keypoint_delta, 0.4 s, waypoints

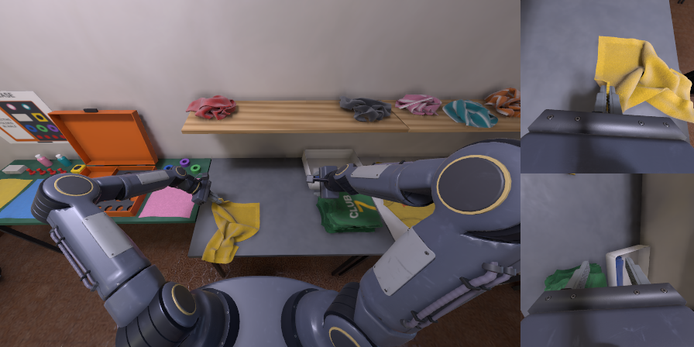R 229 551 438, -11 81 57, -1 -57 82, 66. L -194 689 449, 63 77 0, 0 0 -100, 3. Base. Head 0 48. Camera 771, 0 74 67, 100 0 0

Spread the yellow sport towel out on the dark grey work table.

R501500500 L466548507516487504516487495 B500500500 E501500
